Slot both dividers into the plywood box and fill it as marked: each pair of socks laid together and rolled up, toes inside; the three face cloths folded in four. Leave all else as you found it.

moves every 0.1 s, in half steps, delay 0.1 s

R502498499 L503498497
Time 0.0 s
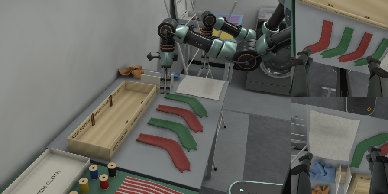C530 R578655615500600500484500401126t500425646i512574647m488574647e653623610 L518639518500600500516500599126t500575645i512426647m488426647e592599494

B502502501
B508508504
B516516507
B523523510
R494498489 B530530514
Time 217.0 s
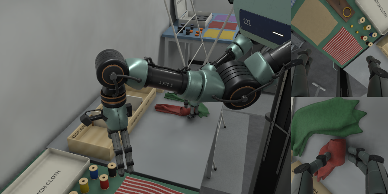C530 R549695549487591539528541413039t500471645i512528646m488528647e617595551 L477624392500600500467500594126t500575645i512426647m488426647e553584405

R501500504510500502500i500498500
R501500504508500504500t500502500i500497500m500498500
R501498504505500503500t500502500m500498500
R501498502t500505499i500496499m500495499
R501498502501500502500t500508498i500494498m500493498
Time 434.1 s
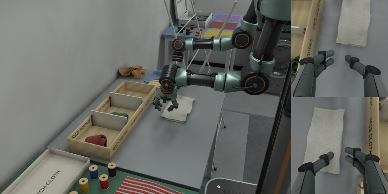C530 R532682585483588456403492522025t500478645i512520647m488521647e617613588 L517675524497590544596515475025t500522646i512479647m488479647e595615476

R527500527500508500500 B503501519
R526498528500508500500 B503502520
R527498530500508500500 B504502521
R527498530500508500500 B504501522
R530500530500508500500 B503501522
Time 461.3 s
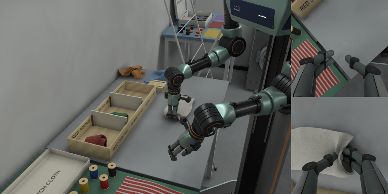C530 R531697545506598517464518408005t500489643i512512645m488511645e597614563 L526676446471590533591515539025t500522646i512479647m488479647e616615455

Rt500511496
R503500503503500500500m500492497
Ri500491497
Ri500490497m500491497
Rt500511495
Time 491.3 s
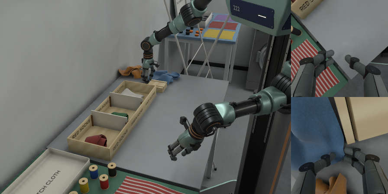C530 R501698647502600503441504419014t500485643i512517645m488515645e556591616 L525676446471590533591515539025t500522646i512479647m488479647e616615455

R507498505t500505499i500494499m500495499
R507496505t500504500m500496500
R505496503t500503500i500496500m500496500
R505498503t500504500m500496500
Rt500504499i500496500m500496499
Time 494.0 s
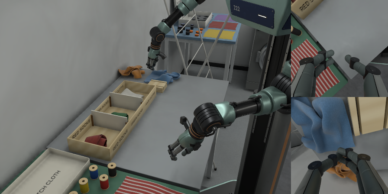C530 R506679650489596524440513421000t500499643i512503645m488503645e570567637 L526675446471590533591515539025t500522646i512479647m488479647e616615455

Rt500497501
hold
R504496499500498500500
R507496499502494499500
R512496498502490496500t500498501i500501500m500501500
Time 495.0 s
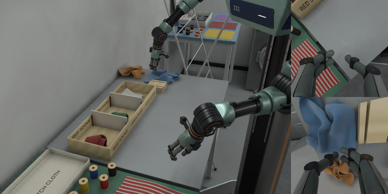C530 R511679650491596526457520412005t500488645i512510647m488510647e570564638 L526675446471590533591515539025t500522646i512479647m488479647e616615455

R530494496504468486500t500493500i500507500m500508500
R532496497504468486500t500498500i500502500m500502500
R529496497505470488500t500494500i500506500m500506500
R527494498505472488500t500499500i500501500m500501500
R526494497504474489500t500495500i500506500m500506500
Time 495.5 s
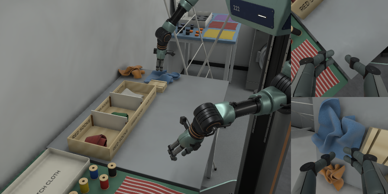C530 R519678649495595529491529405021t500480646i512518647m488518647e570559640 L526675446471590533591515539025t500522646i512479647m488479647e616615455

R522496498502478490500t500499500i500501500m500501500
R516496497502484493500t500496500i500504500m500504500
R512496498502490493500
R509498498502494496500
R504498499
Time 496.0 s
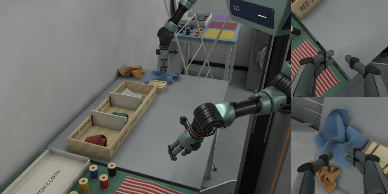C530 R523678649497595531506531405029t500476646i512522647m488522647e569557640 L526675446471590533591515539025t500522646i512479647m488479647e616615455

hold
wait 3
R499498496 B500500499
R496498493500498500500 B500500497
R494496492 B499500496
R492496491 B499499495
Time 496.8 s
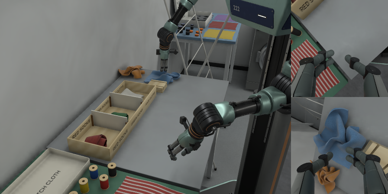C530 R523678649497595531506531405030t500476646i512523647m488523647e571558640 L525675446471590533591515539025t500522646i512479647m488479647e616615455

R490498488498498501500 B499499494
R487498487500496500500 B499499493
R483498486500496500500 B498499491
R482498481501496502500 B498499490
R481498480501496502500 B498499489
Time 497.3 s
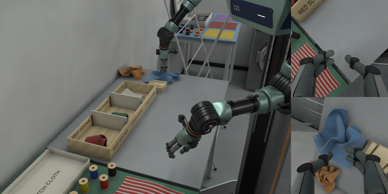C530 R523678649497595530506530405030t500476646i512523647m488523647e575561641 L524675449472590534592515537025t500522646i512479647m488479647e615615456

R477498478500496500500 B498499488
R474496478500494500500 B497499487
R472498476500494500500 B497498486
R471498472500494500500 B497498484
R470498473501494502500 B497498484
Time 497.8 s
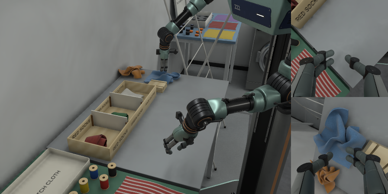C530 R523678649498595531506531405030t500476646i512523647m488523647e583569641 L522676455474590535593515532025t500522646i512479647m488479647e613615457

R467498470501492502500 B497498483
R465496467500492500500 B497498482
R462496467500492500500 B497498481
R461498465498492501500 B496498481
R459498464498492501500 B496498479
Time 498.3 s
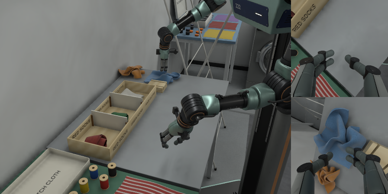C530 R523678649497595531506531405030t500476646i512523647m488523647e591580639 L519675463476590537595515526025t500522646i512479647m488479647e611615459

R459498464501492502500 B496498479
R457498460501492502500 B496498478
R457498460500492500500 B496498478
R456496459500490500500 B496498477
R453496459501490502500 B496497477
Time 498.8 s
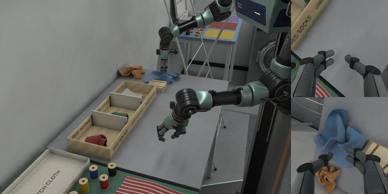C530 R523678649497595530506530405030t500476646i512523647m488523647e599593632 L517675474479590539597515517025t500522646i512479647m488479647e607615462

R453498459501490502500 B496497476
R451498457500490500500 B495497475
R453498459500492500500 B495498476
R451498457501492502500 B495498476
R452496454501490502500 B496497475
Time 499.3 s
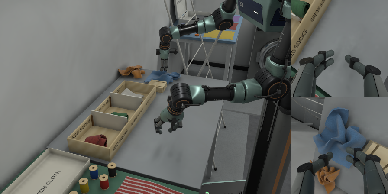C530 R523678649497595530506530405030t500476646i512523647m488523647e601600626 L516675485483590540598515509025t500522646i512479647m488479647e605615465

R452496454500490500500 B496497475
R450498456500490500500 B495497475
R447498455500490500500 B495498475
R451498457500490500500 B496498475
R452496454500490500500 B496497475
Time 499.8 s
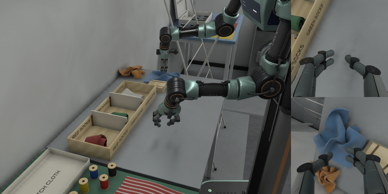C530 R523678649497595530506530405030t500476646i512523647m488523647e602607617 L515675498487590542599515499025t500522646i512479647m488479647e602615470

R450496456501490502500 B495497476
R453498459501490502500 B495498477
R453498459500490500500 B495498476
R453496459500490500500 B496497476
R453498459500492500500 B496497477
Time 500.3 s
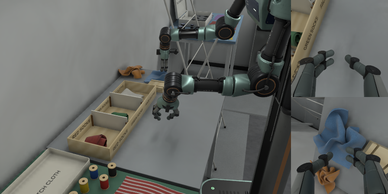C530 R523678649497595530506531405030t500476646i512523647m488523647e601608611 L516675510491590543598515490025t500522646i512479647m488479647e600615474

R457498460500492500500 B496498478
R457498460501490502500 B496498478
R459496464501492502500 B496498479
R459496464500492500500 B496498480
R459498464500492500500 B496498480
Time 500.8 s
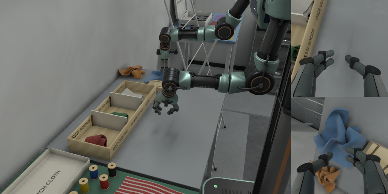C530 R523678649497595531506531405030t500476646i512523647m488523647e600607608 L517676519494590544597515482025t500522646i512479647m488479647e598615477

R463498468500492500500 B497498481
R464498470500492500500 B497498481
R467498470498494501500 B497498483
R467498470501494502500 B497498484
R469496471501494502500 B497498485
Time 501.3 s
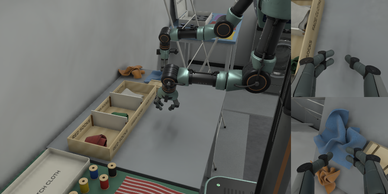C530 R523678649497595530506531405030t500476646i512523647m488523647e598603605 L519676529498590544596515475025t500522646i512479647m488479647e597615481

R474496475500494500500 B497498485
R475496476500494500500 B498499487
R478498479500496500500 B498499488
R478498479500496500500 B498499489
R482498481500496500500 B498499490
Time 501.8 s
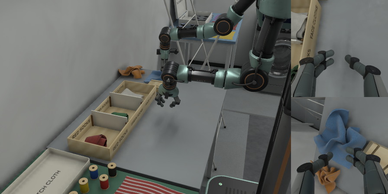C530 R524678649497595531506531405030t500476646i512523647m488523647e597600605 L521676535500590544594515470025t500522646i512479647m488479647e596615483

R484496484 B498499491
R487496487500498500500 B499499493
R491498489500496500500 B499499494
R491498492 B499499495
R495498494 B499500496
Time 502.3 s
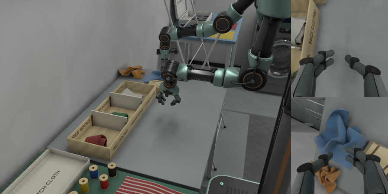C530 R524678650497595531506531405030t500476646i512523647m488523647e596598605 L522675539501590544593515468025t500522646i512479647m488479647e596615484

R496496495
R499498496 B500500499
hold
hold
R507498499500498500500
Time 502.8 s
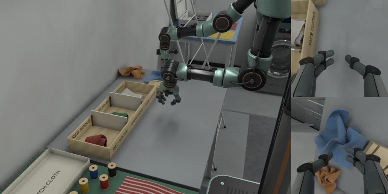C530 R523678649498595531505531405030t500476646i512523647m488523647e596597605 L523676540501590544593515467025t500522646i512479647m488479647e596615484

R514498499501494502500
R522500498503488503500
R529500497504484505500
R536502496504480505500
R539502497505476506500
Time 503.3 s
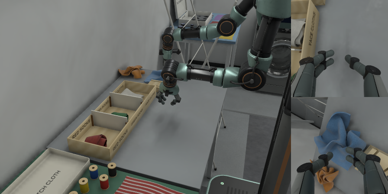C530 R527678649493595532512533406030t500476646i512523647m488523647e603603603 L523676540501590544593515467025t500522646i512479647m488479647e596615484

R540502498508474506500
R543504496508472506500
R541504497508472506500
R540504498511474507500
R536504499511476507500
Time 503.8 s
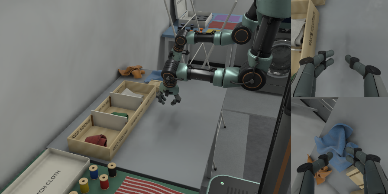C530 R538679649478591535535541415030t500476646i512523647m488523647e626612598 L523675540501590544593515467025t500522646i512479647m488479647e596615484

R532506497509476505500
R527506498509476505500
R526508500509476505500
R526510500512476505500
R524514501514474507500
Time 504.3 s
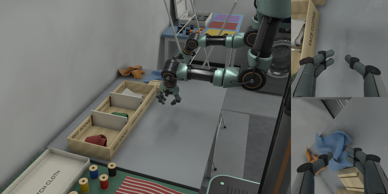C530 R545681648467587537549549428030t500476646i512523647m488523647e637614597 L523676540501590544593515467025t500522646i512479647m488479647e595615484

R523516502514474507500
R521516501512476505500
R520516499511478507500
R518518500509482505500
R513518500508486504500
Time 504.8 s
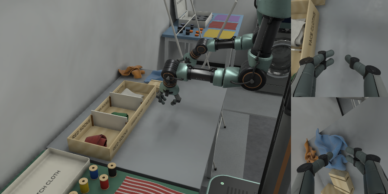C530 R550686649454580537561560447030t500476646i512523647m488523647e647615597 L523675540501590544593515467025t500522646i512479647m488479647e595615484

R507516502505492503500
R504518502503496503500
R500518503
R495518504
R493516504t500501500
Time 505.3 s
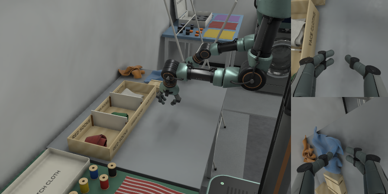C530 R552692650449577537563563454030t500476646i512523647m488523647e648614598 L523675540501590544593515467025t500522646i512479647m488479647e595615484

R494512502
R496508501501500502500
hold
R502500499
hold
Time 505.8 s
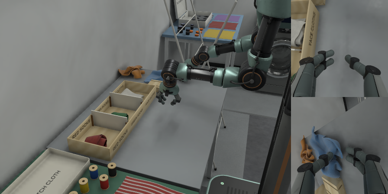C530 R550695651448577538562564455029t500477645i512523647m488523647e645614599 L523675540501590544593515467025t500522646i512479647m488479647e595615484

hold
hold
hold
R503498500
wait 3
R500498500t500502499i500497499m500498499
R500500500503500503500t500506498i500495498m500495498
R498502501504500505500t500505500i500494500m500495500
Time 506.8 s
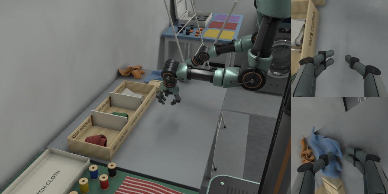C530 R550695651448577538562564455027t500478645i512521647m488522646e645614599 L523675540501590544593515467025t500522646i512479647m488479647e595615484

R498504501504500505500
R496502501504500505500t500502501i500497501m500497501
R497504500t500504500i500495500m500495500
R497502503t500504500i500495500m500495500
R497500503t500504500i500494500m500495500
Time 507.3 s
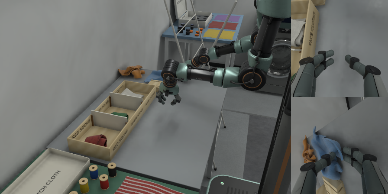C530 R549696652446574540560567457016t500483645i512516647m488516647e644615599 L523675540501590544593515467025t500522646i512479647m488479647e595615484

R497498503499500498500t500504500m500495500
R497498503497500497500t500504500i500494500m500495500
R497500503497500497500t500504501i500494500m500495500
R498500501497500497500t500504501i500494500m500495500
R498498501t500505500i500494500m500495500
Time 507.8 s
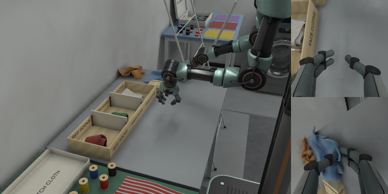C530 R548697652447576538561565455001t500490646i512507647m488508647e642614600 L523675540501590544593515467025t500522646i512479647m488479647e595615484

R500498500499500498500t500506499i500493499m500494499
Rt500507499m500494500
Rt500506497i500494497m500496498
Rt500512495i500489495m500492496
Rt500517492i500485493m500488494
Rt500518492i500485493m500487494
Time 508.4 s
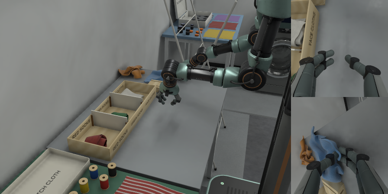C530 R548697653448577538562564455000t500492647i512506648m488505647e642614600 L523676540501590544593515467025t500522646i512479647m488479647e595615484

Rt500517492
R500492500
R502484499497502500500
R503472497494504499500
R504460499492504499500
R506456498490506500500
R505452496490506500500
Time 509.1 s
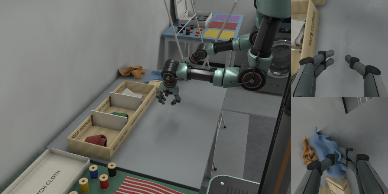C530 R548690653449579535561562450000t500492647i512506648m488505647e645614601 L523676540501590544593515467025t500522646i512479647m488479647e595615484

R503450495488508502500
R503450495490510503500
R503452495488510505500
R505450493487512506500
R506450492487514506500
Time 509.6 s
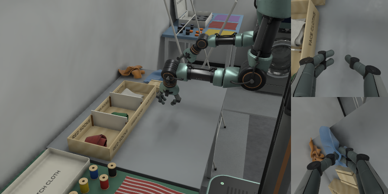C530 R549678651450581532555558440000t500492647i512506648m488505647e650614603 L523676540501590544593515467025t500522646i512479647m488479647e595615484

R506446492485516507500
R505446491485516507500i500485493
R505446491484516508500
R505446491484518508500
R504446489482518507500
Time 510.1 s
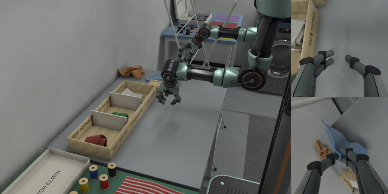C530 R550664649449581528542551425000t500492647i512505648m488505647e654613606 L523675540501590544593515467025t500522646i512479647m488479647e595615484

R504450489482518507500
R505448488484518508500
R507450486484520508500
R505450488482520510500
R504450486481522511500
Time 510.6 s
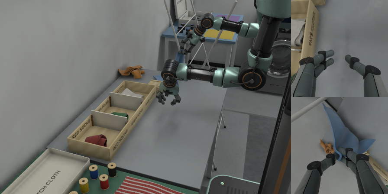C530 R551649646447582523521539410000t500492647i512505648m488505647e658610611 L523676540501590544593515467025t500522646i512479647m488479647e595615484

R507452486481522511500
R506452485481522511500
R506454485481520511500
R504456483481520511500
R504458483481520511500
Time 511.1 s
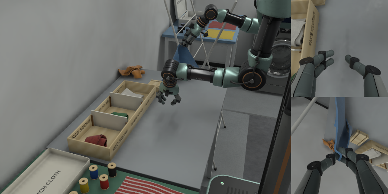C530 R552638643443580520501524403000t500492647i512505648m488505647e661608616 L523676540501590544593515467025t500522646i512479647m488479647e595615484

R504458483481518511500
R504460486482516510500
R504460486482516510500
R504458486482516510500
R504460486482516510500
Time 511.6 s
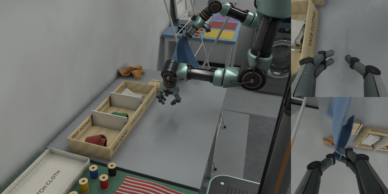C530 R553626638439577515481504402000t500492647i512505648m488505647e664604623 L523675540501590544593515467025t500522646i512479647m488479647e595615484

R501460486482516510500
R501462486482514510500
R501464486484512508500
R503468485481512508500
R502472483481512508500
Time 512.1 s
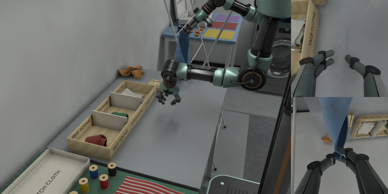C530 R553617635435575512469488406000t500492647i512505648m488505647e666600630 L523675540501590544593515467025t500522646i512479647m488479647e595615484

R502478483482512507500
R502482480481512505500
R499488477478510505500
R498492473478508505500
R496492467475508505500
